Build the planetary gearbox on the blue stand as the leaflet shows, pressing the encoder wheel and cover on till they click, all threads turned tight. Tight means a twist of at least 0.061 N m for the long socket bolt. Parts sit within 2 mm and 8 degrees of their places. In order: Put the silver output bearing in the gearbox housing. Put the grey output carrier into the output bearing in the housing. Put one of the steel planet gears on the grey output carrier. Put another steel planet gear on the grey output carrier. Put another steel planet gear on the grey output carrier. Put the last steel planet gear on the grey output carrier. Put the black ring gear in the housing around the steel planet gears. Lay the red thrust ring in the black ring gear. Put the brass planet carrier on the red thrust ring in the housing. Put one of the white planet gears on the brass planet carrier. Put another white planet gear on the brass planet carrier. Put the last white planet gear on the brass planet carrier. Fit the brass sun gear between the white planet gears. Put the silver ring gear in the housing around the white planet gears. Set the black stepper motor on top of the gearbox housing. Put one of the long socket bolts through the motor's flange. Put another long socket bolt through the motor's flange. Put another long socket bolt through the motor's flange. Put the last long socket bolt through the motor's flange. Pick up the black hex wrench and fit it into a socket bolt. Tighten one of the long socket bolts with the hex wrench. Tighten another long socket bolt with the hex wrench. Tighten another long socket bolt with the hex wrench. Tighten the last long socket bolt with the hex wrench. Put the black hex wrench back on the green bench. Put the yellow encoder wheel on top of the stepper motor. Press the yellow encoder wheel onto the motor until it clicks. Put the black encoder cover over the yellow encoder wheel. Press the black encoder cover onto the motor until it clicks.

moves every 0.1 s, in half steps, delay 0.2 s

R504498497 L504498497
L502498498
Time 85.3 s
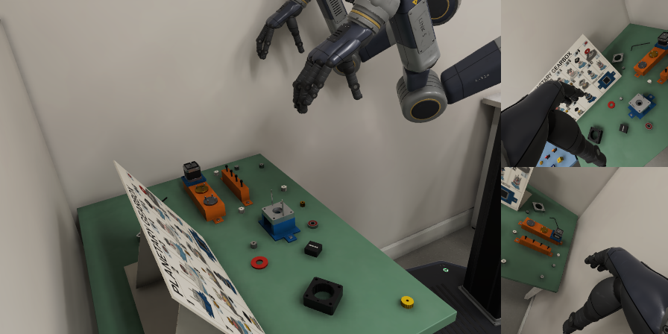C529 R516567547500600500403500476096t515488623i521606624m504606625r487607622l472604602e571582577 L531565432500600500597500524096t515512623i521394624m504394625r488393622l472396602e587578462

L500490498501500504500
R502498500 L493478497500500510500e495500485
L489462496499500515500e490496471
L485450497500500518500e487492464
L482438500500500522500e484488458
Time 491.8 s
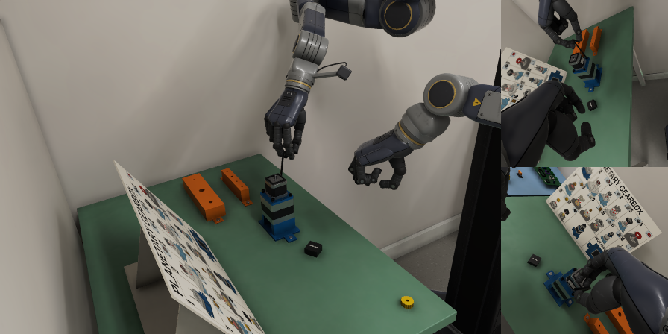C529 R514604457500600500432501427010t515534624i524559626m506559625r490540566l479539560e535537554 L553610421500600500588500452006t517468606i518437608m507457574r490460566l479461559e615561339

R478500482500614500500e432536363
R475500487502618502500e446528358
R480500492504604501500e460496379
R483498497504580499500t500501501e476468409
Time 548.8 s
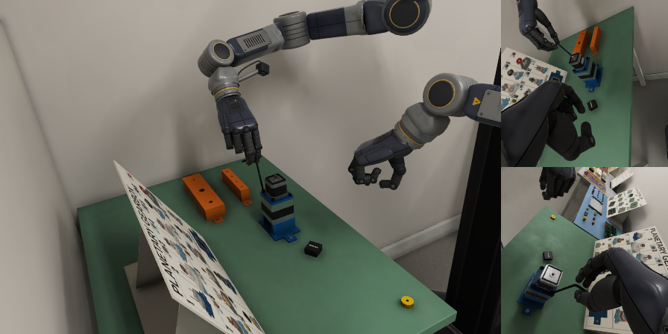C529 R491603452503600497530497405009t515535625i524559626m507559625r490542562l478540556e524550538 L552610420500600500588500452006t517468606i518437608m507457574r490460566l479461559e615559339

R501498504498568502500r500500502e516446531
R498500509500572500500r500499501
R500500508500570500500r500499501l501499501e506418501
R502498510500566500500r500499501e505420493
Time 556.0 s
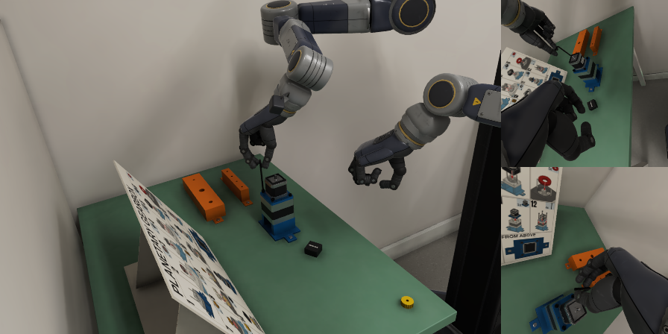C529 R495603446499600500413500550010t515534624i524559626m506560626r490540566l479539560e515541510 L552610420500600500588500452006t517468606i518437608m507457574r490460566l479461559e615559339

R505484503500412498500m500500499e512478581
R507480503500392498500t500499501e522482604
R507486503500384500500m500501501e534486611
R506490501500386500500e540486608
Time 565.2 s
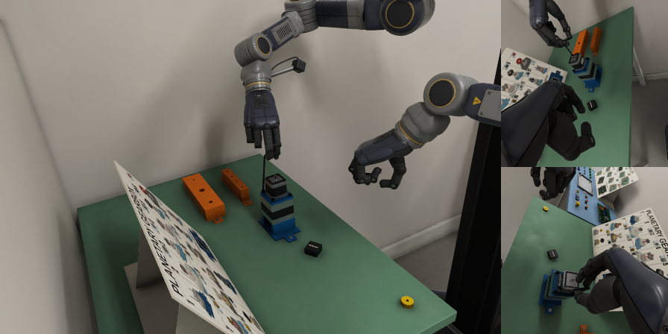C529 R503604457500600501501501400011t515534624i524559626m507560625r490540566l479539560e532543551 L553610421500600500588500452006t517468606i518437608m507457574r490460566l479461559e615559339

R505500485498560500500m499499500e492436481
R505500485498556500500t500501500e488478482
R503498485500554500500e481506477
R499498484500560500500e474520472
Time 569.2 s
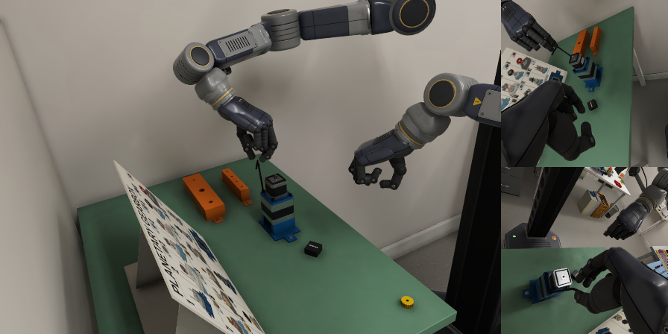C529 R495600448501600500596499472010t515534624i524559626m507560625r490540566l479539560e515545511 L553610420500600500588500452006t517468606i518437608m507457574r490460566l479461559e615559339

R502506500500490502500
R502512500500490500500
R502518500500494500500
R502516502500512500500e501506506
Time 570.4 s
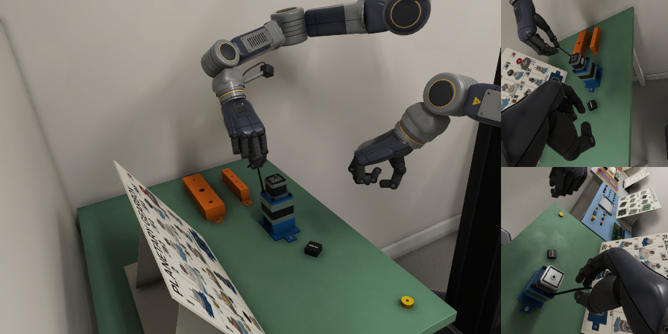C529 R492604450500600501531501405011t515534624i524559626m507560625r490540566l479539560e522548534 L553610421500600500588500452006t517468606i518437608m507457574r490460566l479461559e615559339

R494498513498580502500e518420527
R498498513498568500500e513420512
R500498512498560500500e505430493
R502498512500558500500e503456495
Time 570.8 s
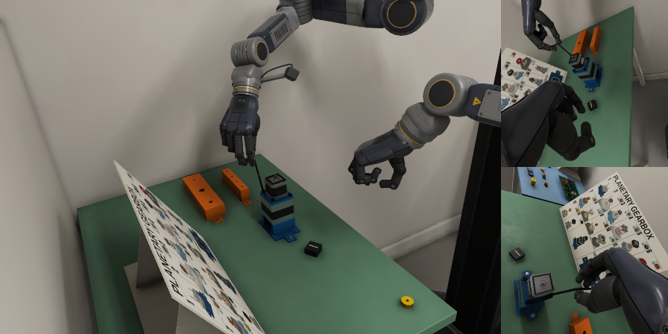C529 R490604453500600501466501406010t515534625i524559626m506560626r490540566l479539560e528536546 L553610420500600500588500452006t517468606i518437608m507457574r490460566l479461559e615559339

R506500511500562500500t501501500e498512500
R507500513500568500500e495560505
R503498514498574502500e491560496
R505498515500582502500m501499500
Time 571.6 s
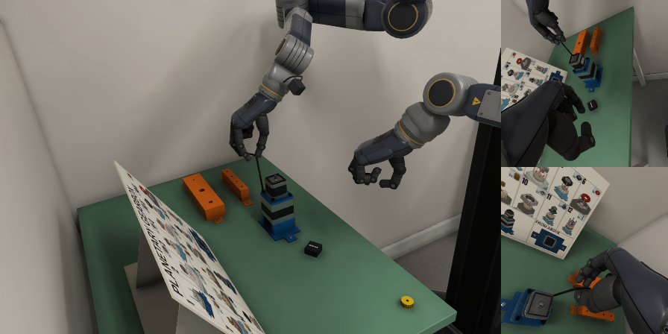C529 R492604458500600499401500487010t515534624i524559626m507559625r490540566l479539560e526537542 L552610421500600500588500452006t517468606i518437608m507457574r490460566l479461559e614560339

R522500506504596499500e467506407
R519500502504562499500e480472431 Le500498500
R513496502502502500500e496452480
R508490500502448500500m499499500e511458535
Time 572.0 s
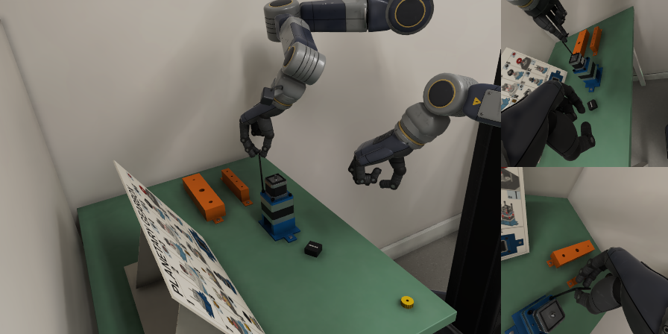C529 R496604460499600499418500558009t515535624i524559626m507559625r490540566l479539560e517541523 L552610420500600500588500452006t517468606i518437608m507457574r490460566l479461559e615559339

R507484503502410498500t500500501m499500501e528476578
R507480503502392498500e543478606
R507486503500386500500e557478611
R506492501500390500500e562476596
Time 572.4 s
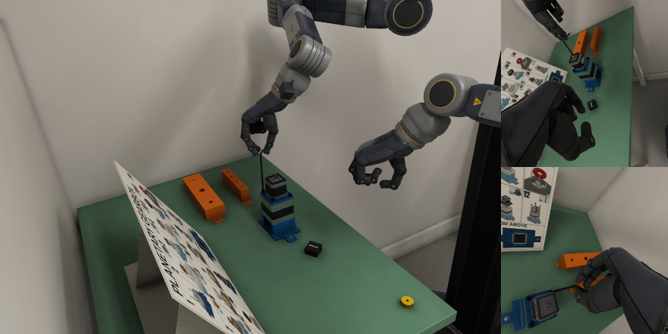C529 R497601460500600501402500517009t515535624i524559626m506559625r490540566l479539560e519533528 L553610420500600500588500452006t517468606i518437608m507457574r490460566l479461559e615559339

R506496501500406500500e553482571
R504496501498422500500
R502498502498430498500
R502500502498434498500
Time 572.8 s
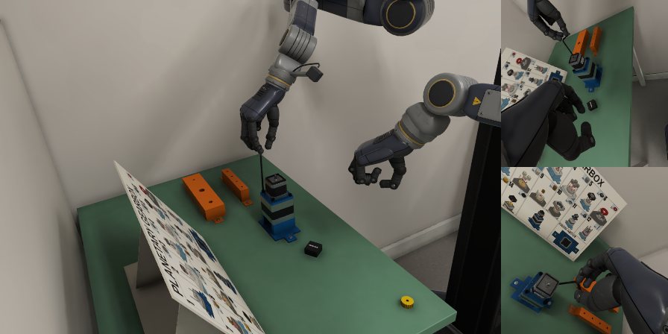C529 R498600460500600502416500445009t515535625i524559626m506559626r490540566l479539560e531528548 L553609421500600500588500452006t517468606i518437608m507457574r490460566l479461559e615559339

R500498502498438500500
R500498502498442500500e504524507
R502498502500440500500
R502498502500430500500
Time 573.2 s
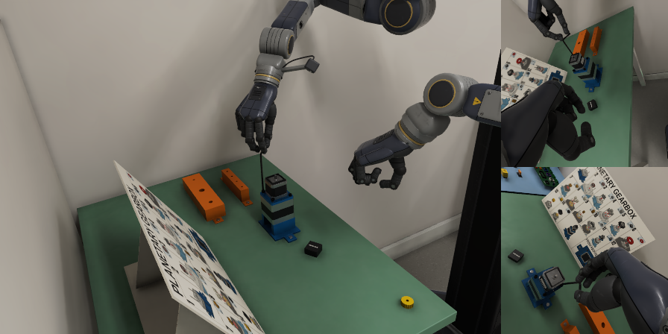C529 R498600460500600501451500413009t515535625i524559626m506559626r490540566l479539560e536526553 L553610420500600500588500452006t517468606i518437608m507457574r490460566l479461559e615559339

R505498503500422500500e481570485
R503498504500414500500
R501498504500402500500e457544445
R502500502500390500500e444524421
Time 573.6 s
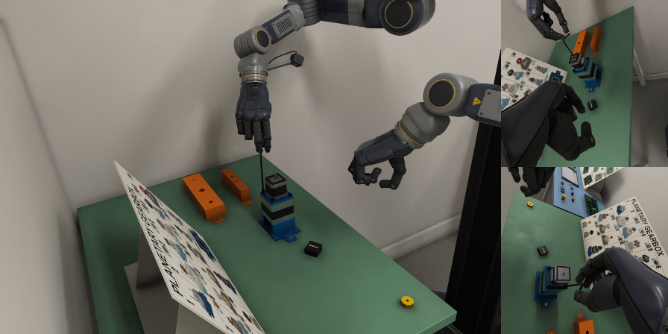C529 R498600461500600501503501400009t515535625i524559626m506559626r490540566l479539560e535539553 L552610421500600500588500452006t517468606i518437608m507457574r490460566l479461559e615559339

R500500502502382500500
R500500502502384500500e442498393
R500498502502402500500
R500498502502424502500e471486426
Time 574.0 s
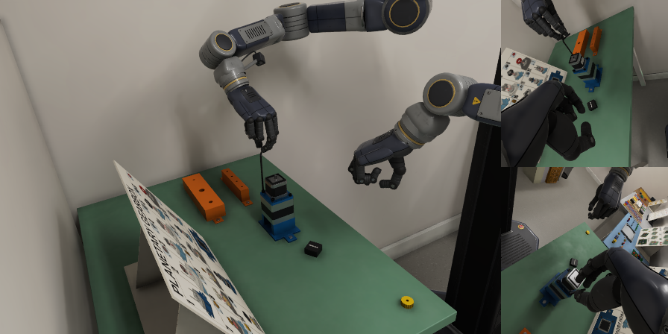C529 R498600462500600500575500434009t515535625i524559626m506559626r490540566l479539560e524545539 L552610421500600500588500452006t517468606i518437608m507457574r490460566l479461559e615559339

R500498502502456502500
hold
hold
hold
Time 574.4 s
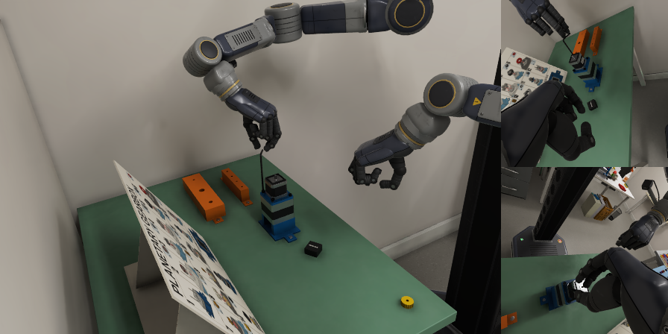C529 R498600462500600500597500475009t515535625i524559626m506559626r490540566l479539560e518543524 L553610420500600500588500452006t517468606i518437608m507457574r490460566l479461559e615559339

hold
R500504502500498500500
R499510504500494500500
R501516504
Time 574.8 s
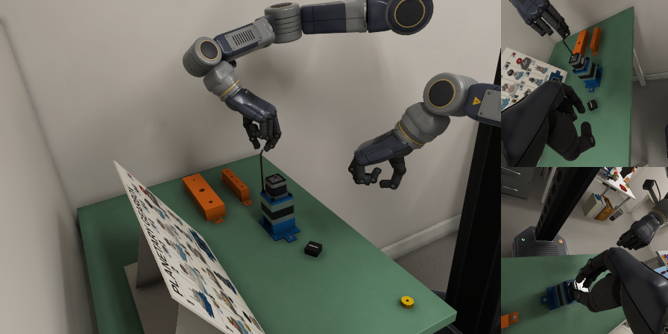C529 R498600462500600500597500475009t515535625i524559626m506559626r490540566l479539560e518543523 L553610420500600500588500452006t517468606i518437608m507457574r490460566l479461559e615559339

R502516502500504502500
R502510500500530502500
R504502497500558500500e518510548
R513500495498588500500e532506579
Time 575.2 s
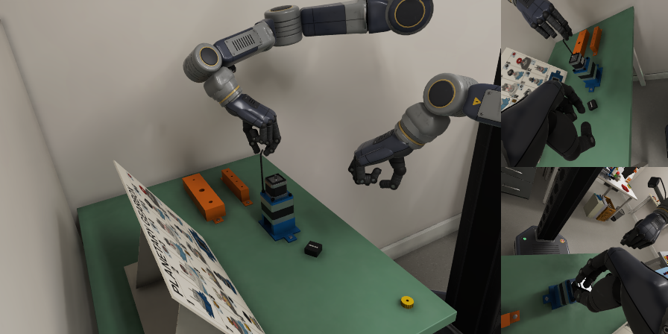C529 R497603462499600501596501473009t515535625i524559626m506559626r490540566l479539560e518545523 L552610420500600500588500452006t517468606i518437608m507457574r490460566l479461559e615559339

R521500492498608502500e548506599
R524498487498614500500e556498597
R525496481498612500500t500500499
R520496480498598500500m501500499
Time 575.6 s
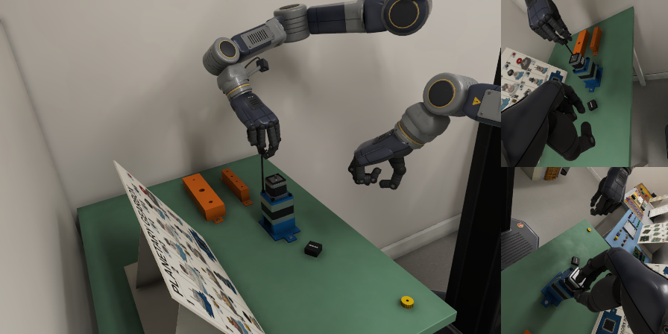C529 R500604461499600501558502418010t515534625i524559626m506559626r490540566l479539560e525546539 L552610421500600500588500452006t517468606i518437608m507457574r490460566l479461559e615559339

R514496479498580500500e522450530
R509500482498570502500e508424509
R507500484498564502500e498414488
R507498484498558500500e494420479
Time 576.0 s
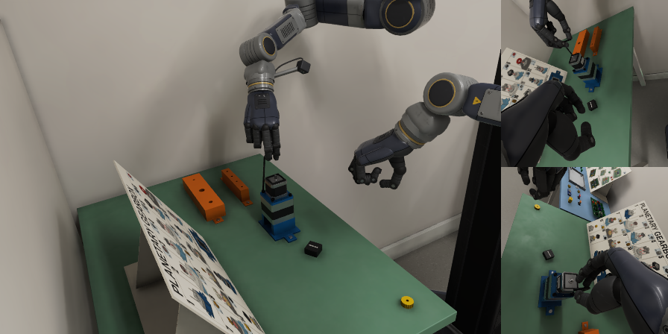C529 R503604457500600501493501400010t515534624i524559626m507560625r490540566l479539560e533540552 L553610421500600500588500452006t517468606i518437608m507457574r490460566l479461559e615559339

R505498485498554500500e489458478
R503498485500552500500m499499500e487512488
R503498485500554500500e485556495
R497500484500570500500e474596483
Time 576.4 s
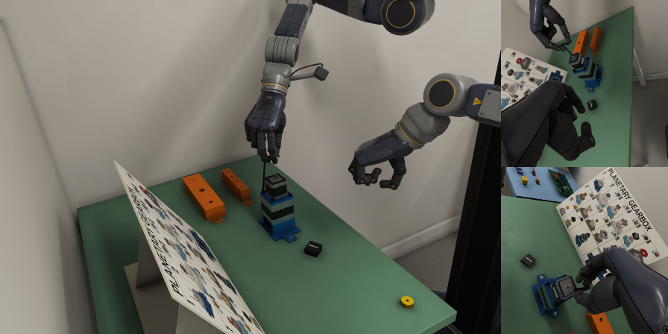C529 R504604453500600501452501412010t515534624i524559626m507560625r490540566l479539560e532525548 L553610420500600500588500452006t517468606i518437608m507457574r490460566l479461559e615559339

R490498480498586502500t500501501e462588450
R486498478498600502500e447546415
R480500480500610502500e442526379
R474498481502618500500t501501500e447518364
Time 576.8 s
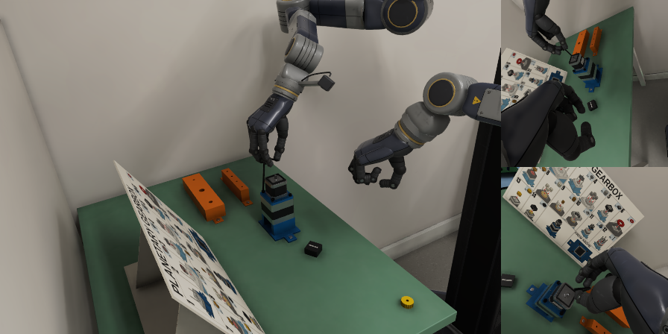C529 R502604450500600500413500451010t515534625i524559626m506560625r490540566l479539560e527540543 L553610421500600500588500452006t517468606i518437608m507457574r490460566l479461559e615559339

R473498487502620500500e461514363
R476498494502610502500t501501499e477516382
R482498502502592502500e487490413
R489498506502550500500m501499500e494472448
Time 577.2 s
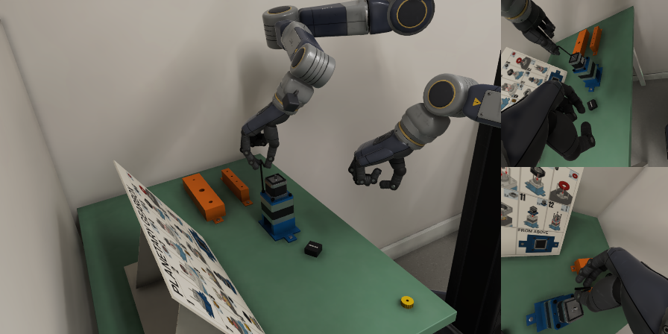C529 R496604446500600499406500534010t515534625i524559626m506560625r490540566l479539560e516545518 L552610420500600500588500452006t517468606i518437608m507457574r490460566l479461559e615559339

R494494503502490500500e498466502
R500490502500438500500
R505482503500404500500e513466587
R507480503500388500500t500499500m499500500e524464603
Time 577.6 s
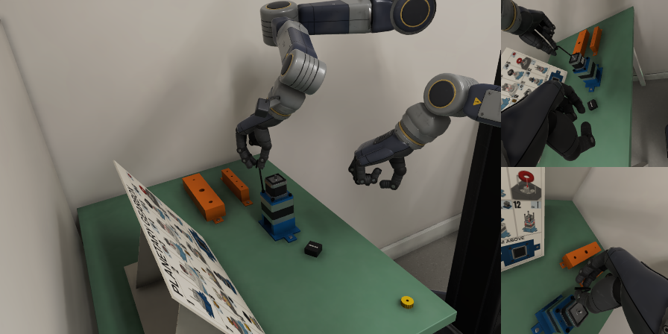C529 R494603446500600501414499550009t515535624i524559626m507559625r490540566l479539560e515541508 L553610420500600500588500452006t517468606i518437608m507457574r490460566l479461559e615559339

R509486502500382500500e536474611
R508492500500388498500e540486602
R506496501500404500500e536492579
R504498501498416500500
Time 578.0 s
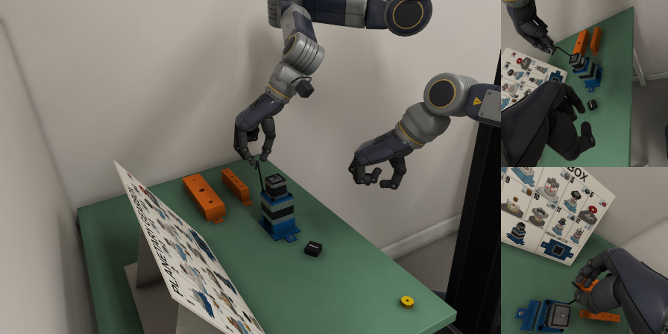C529 R495600446500600501404500471010t515534624i524559626m506559625r490540566l479539560e519534529 L553610420500600500588500452006t517468606i518437608m507457574r490460566l479461559e615559339

R505500503498424498500
R503498504498430498500
R500496502498432500500
R500498502498432500500
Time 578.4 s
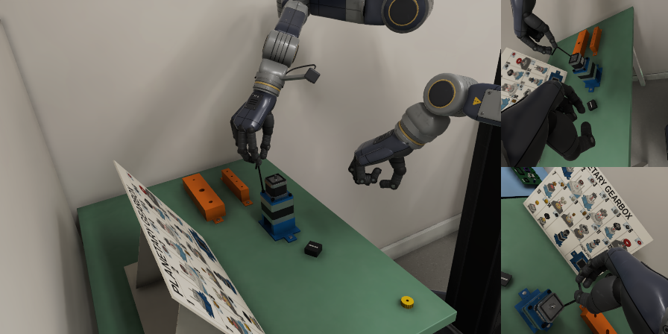C529 R496600447500600501439501421010t515534624i524559626m506559625r490540566l479539560e526532542 L553610421500600500588500452006t517468606i518437608m507457574r490460566l479461559e615559339

R502500502500430500500e495546497
R503498504500428500500
R502498502500426500500e484546472
R502498502500412500500
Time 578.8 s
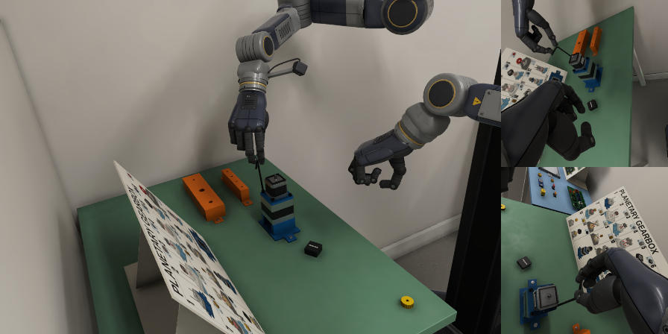C529 R496600447500600501486501401010t515534624i524559626m506559625r490540566l479539560e527538544 L553610420500600500588500452006t517468606i518437608m507457574r490460566l479461559e615559339

R503500504500396500500e463524426
R501500504500386500500
R498498502502382500500e459496384
R500498502502394500500
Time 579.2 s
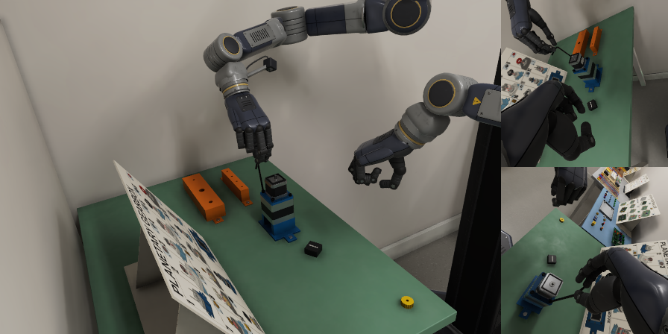C529 R495600448500600500552500415010t515534624i524559626m506559625r490540566l479539560e522547535 L552610421500600500588500452006t517468606i518437608m507457574r490460566l479461559e615559339

R500498502502416502500
R502498502502448502500e491484443
R502498502502478502500
hold
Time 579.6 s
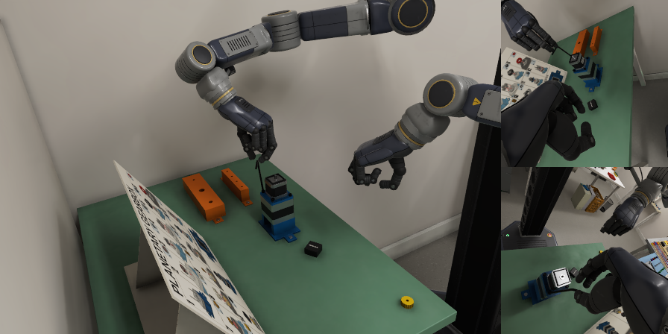C529 R495600448500600500595500469010t515534624i524559626m506559625r490540566l479539560e516546513 L552610420500600500588500452006t517468606i518437608m507457574r490460566l479461559e615559339

hold
hold
hold
R500504500500496500500
R498512500500494500500
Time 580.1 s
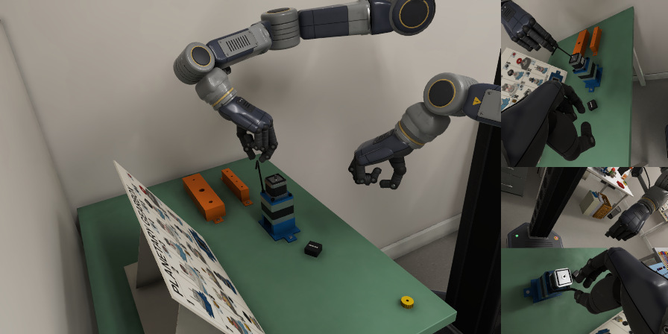C529 R495600448500600500597500474010t515534624i524559626m506559625r490540566l479539560e515544510 L553610420500600500588500452006t517468606i518437608m507457574r490460566l479461559e615559339

R500516500
R502516500500504500500
R506510499500528500500
R506504501500558500500
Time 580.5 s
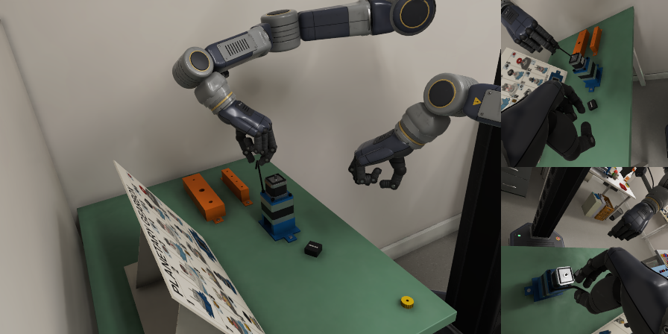C529 R494602448500600501597500477010t515534624i524559626m506559625r490540566l479539560e515545509 L553610420500600500588500452006t517468606i518437608m507457574r490460566l479461559e615559339

R501500504498588502500e520514592
R495498507498610502500
R490498510498618500500e540504608
R484498511498616500500t500501500e541488594
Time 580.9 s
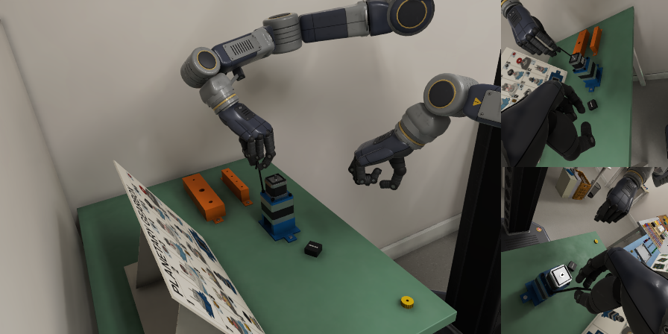C529 R494604448499600501580501440010t515534624i524559626m506559625r490540566l479539560e517548521 L553610420500600500588500452006t517468606i518437608m507457574r490460566l479461559e615559339

R486496513498606500500m501500500e537472576
R491498514498596500500e532450561
R493498514498586502500e522430539
R498498513498574502500e514424520
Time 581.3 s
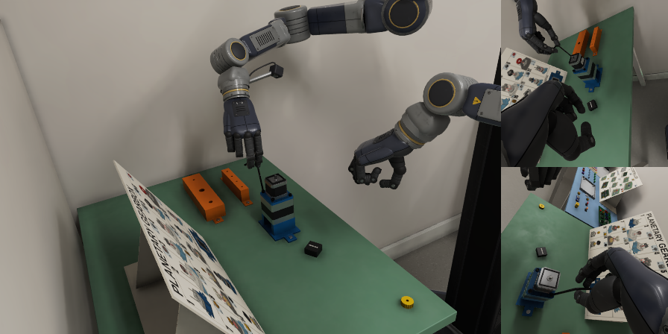C529 R491604450500600501509501400010t515534624i524559626m506559626r490540566l479539560e526546541 L553610421500600500588500452006t517468606i518437608m507457574r490460566l479461559e615559339

R500498512498566500500e506422499
R503498514498562500500m499500499e503452493
R505500513500564500500e500508500
R505500513500570498500t499501500e496538503
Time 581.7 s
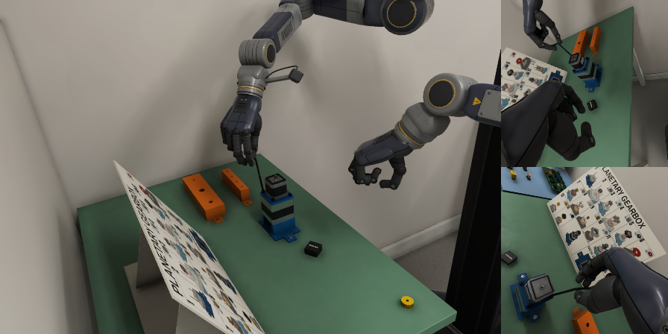C529 R490604453499600501453500412010t515534624i524559626m507560626r490540566l479539560e529530546 L553610421500600500588500452006t517468606i518437608m507457574r490460566l479461559e615559339

R503498516500574500500
R507498515500582502500
R511498514500596502500t500501500m500499500e463520448
R517498513500610500500e454524419
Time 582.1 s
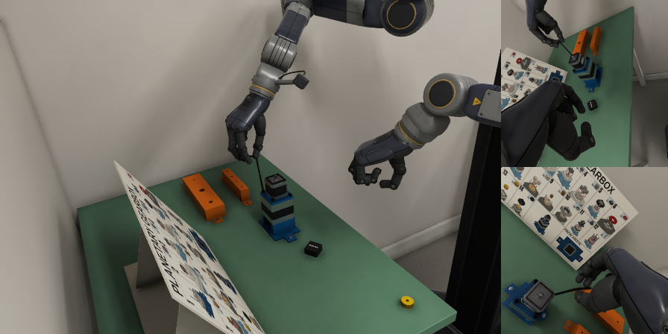C529 R491604456500600500416501446010t514534624i524559626m506560625r490540566l479539560e529533546 L553610421500600500588500452006t517468606i518437608m507457574r490460566l479461559e614559339

R520500510500616500500t501501500e450526402
R524500508502612500500e458530398
R522498506504596499500m500499500e469518406
R519500502504564499500e482510438
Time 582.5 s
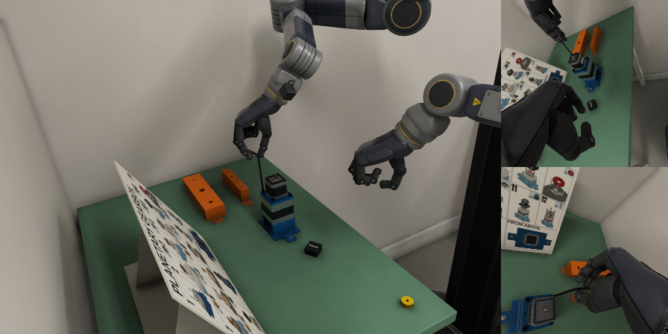C529 R494604459500600499402500520010t514535625i524559626m506560625r490540566l479539560e521538532 L553610420500600500588500452006t517468606i518437608m507457574r490460566l479461559e615559339

R515496501502504500500e496492493
R508492500502448498500e510476541
R504484501502408498500e526460580
R506480501500390500500t500499500e543462604
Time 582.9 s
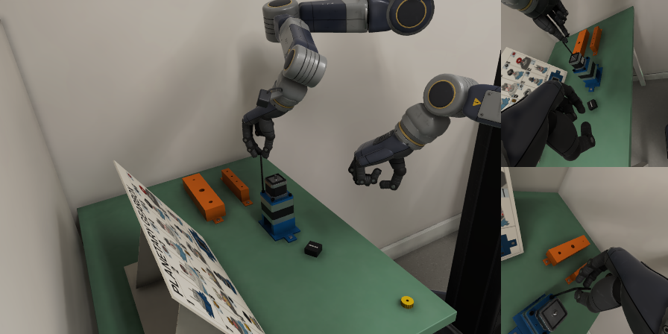C529 R497604459499600500419499558009t515535625i524559626m506559625r490540566l479539560e517540521 L552610420500600500588500452006t517468606i518437608m507457574r490460566l479461559e615559339

R509486502500386500500m500501500e557470611
R507492503500390500500e562478598
R506496501500406500500e554482575
R504496501498420500500
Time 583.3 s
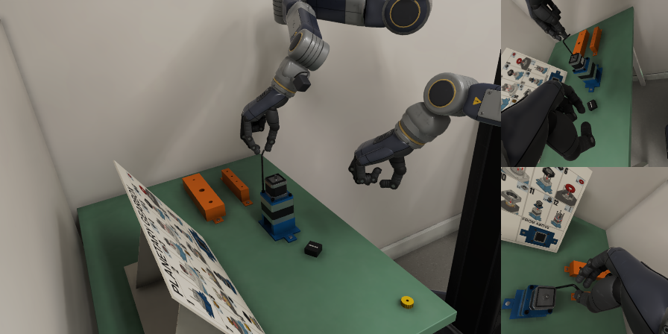C529 R498600460500600501401500487010t515534625i524559626m506559625r490540566l479539560e525532540 L553610421500600500588500452006t517468606i518437608m507457574r490460566l479461559e615559339

R504498501498426498500
R502498502498430498500
R500498502498436500500
R500498502498438500500e504528507
